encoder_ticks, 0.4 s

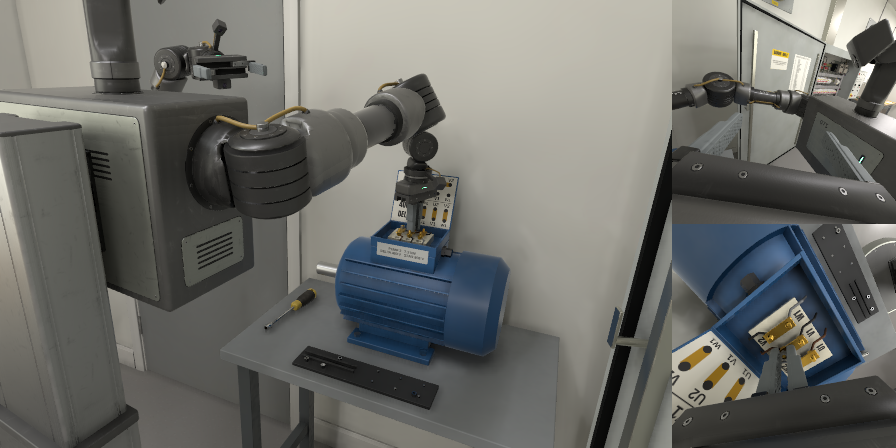R joints 101 10 -122 47 -75 28 56, 678 -239 302, 0 0 -100, -95 31 0, 9. L joints 72 29 -24 116 -58 44 -89, 370 60 673, -46 -89 -7, -88 46 -6, 110. Torso joints 778. Base. Camera -394 -632 701, 81 47 -33, 51 -86 2
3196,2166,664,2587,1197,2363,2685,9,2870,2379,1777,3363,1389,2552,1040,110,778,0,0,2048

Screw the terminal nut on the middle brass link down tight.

3193,2167,676,2582,1188,2356,3280,7,2869,2379,1778,3364,1390,2552,1040,110,778,0,0,2048
